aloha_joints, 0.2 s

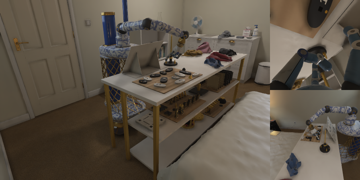R joints 1 80 59 61 -48 84 -136, 515 242 852, -38 -2 -92, -92 -7 38, 106, tips 0 27 97, 68 39 147, -68 39 147. Torso joints 583. Base. Camera 1458 -1053 1249, -70 59 -40, 66 75 -5
[0.026, 1.391, 1.034, 1.069, -0.833, 1.472, -2.374, 0.75, 0.000, 0.027, 0.097, 0.068, 0.039, 0.147, -0.068, 0.039, 0.147, 0.583, 0.000, 0.000, 0.000]

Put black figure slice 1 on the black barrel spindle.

[0.106, 1.404, 1.023, 1.112, -0.972, 1.403, -2.532, 0.75, 0.000, 0.028, 0.098, 0.067, 0.039, 0.147, -0.068, 0.039, 0.147, 0.584, 0.000, 0.000, 0.000]
